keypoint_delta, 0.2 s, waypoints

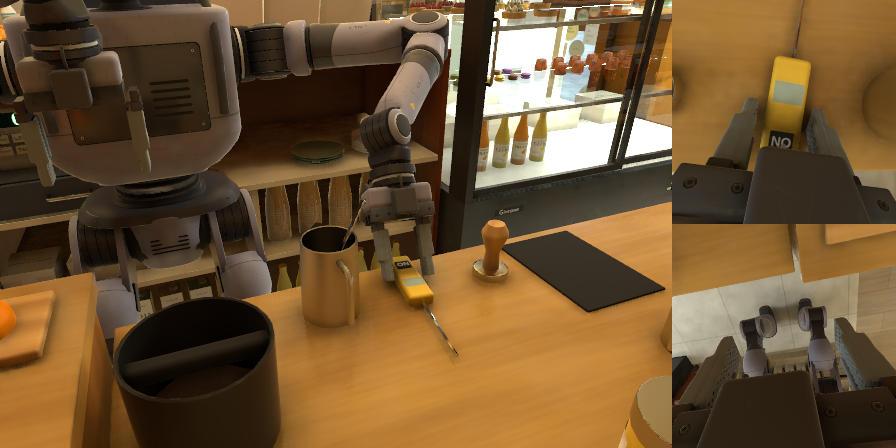R -284 195 544, 0 100 0, -94 0 -35, 94. L 94 390 610, 12 83 -54, -98 1 -22, 50. Camera 1221, -1 46 89, 100 3 0

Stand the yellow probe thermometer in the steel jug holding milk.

R500500500 L500501500
